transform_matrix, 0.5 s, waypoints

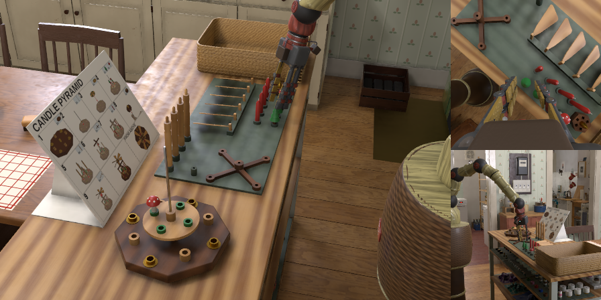R 522 -397 103, 20 19 -96, 69 -73 0, 43. Base. Camera 365 1044 907, 18 -80 -57, -97 -23 2
matrix: 0.700 0.686 0.200 0.522 0.659 -0.728 0.190 -0.397 0.276 -0.001 -0.961 0.103; gripper: 0.043
base: 0.000 0.000 0.000

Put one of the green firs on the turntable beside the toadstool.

matrix: 0.700 0.686 0.200 0.523 0.659 -0.728 0.191 -0.396 0.276 -0.002 -0.961 0.047
base: 0.000 0.000 0.001
